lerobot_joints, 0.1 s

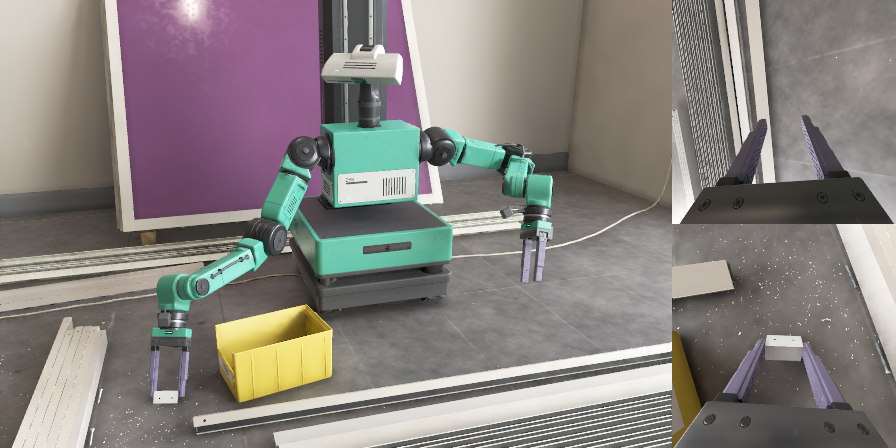R joints 26 27 35 53 20 -61 150, 467 -599 17, 50 -16 -85, -30 -95 0, 52. L joints -17 77 8 126 75 -62 120, 457 295 177, 39 -26 -88, -91 0 -41, 50. Torso joints 20. Camera 1699 -517 791, -92 23 -31, 25 97 -2
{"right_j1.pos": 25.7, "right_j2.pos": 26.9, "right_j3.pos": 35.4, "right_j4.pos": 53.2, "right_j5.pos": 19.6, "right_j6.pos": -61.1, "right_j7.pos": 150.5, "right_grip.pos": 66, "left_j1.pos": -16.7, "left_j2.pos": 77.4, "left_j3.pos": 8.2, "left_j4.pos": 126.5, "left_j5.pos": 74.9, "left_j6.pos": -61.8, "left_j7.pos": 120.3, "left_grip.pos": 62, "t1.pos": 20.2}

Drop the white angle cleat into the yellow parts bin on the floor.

{"right_j1.pos": 25.0, "right_j2.pos": 26.2, "right_j3.pos": 36.4, "right_j4.pos": 58.5, "right_j5.pos": 18.6, "right_j6.pos": -65.3, "right_j7.pos": 151.6, "right_grip.pos": 53, "left_j1.pos": -16.8, "left_j2.pos": 77.3, "left_j3.pos": 8.3, "left_j4.pos": 126.5, "left_j5.pos": 74.8, "left_j6.pos": -61.8, "left_j7.pos": 120.3, "left_grip.pos": 62, "t1.pos": 20.2}
